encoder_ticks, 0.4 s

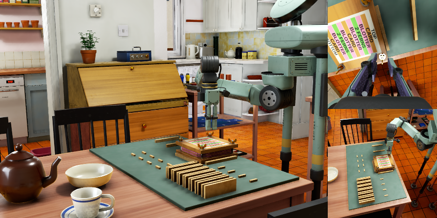R joints 56 92 -63 134 -69 107 -104, 535 56 865, 0 1 -100, 10 -99 -1, 27. Torso joints 542. Base. Camera 946 1600 1199, -14 -98 -16, -99 15 -2
2682,3097,1331,3571,1264,3264,867,27,542,0,0,2048

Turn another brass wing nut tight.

2710,3143,1287,3587,1261,3197,906,27,543,0,0,2048
